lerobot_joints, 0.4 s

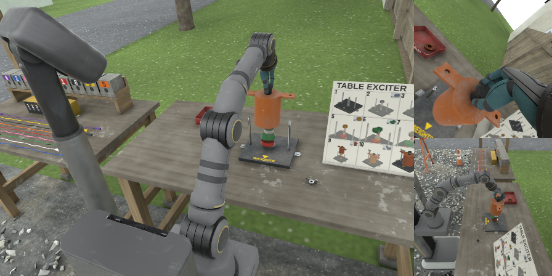R joints 3 27 -2 48 4 69 -5, 602 -22 1096, 0 0 -100, 100 0 0, 19, tips 12 21 104, 21 53 105, 5 54 106. Torso joints 427. Base. Camera -334 -270 1532, 73 41 -54, 41 -90 -13
{"j1.pos": 3.4, "j2.pos": 26.7, "j3.pos": -2.1, "j4.pos": 47.5, "j5.pos": 4.2, "j6.pos": 68.9, "j7.pos": -5.3, "grip.pos": 24, "thumb_x.pos": 12.1, "thumb_y.pos": 21.5, "thumb_z.pos": 104.2, "index_x.pos": 20.6, "index_y.pos": 52.8, "index_z.pos": 105.5, "middle_x.pos": 5.1, "middle_y.pos": 53.9, "middle_z.pos": 105.5, "t1.pos": 427.4, "forward.pos": 0.0, "left.pos": 0.0, "turn_left.pos": 0.0}

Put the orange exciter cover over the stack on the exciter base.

{"j1.pos": 2.2, "j2.pos": 22.8, "j3.pos": -3.0, "j4.pos": 54.5, "j5.pos": 2.5, "j6.pos": 63.2, "j7.pos": -3.7, "grip.pos": 6, "thumb_x.pos": 14.1, "thumb_y.pos": 36.5, "thumb_z.pos": 100.2, "index_x.pos": 19.0, "index_y.pos": 44.3, "index_z.pos": 102.7, "middle_x.pos": 4.5, "middle_y.pos": 46.0, "middle_z.pos": 101.7, "t1.pos": 427.6, "forward.pos": 0.1, "left.pos": 0.0, "turn_left.pos": 0.0}
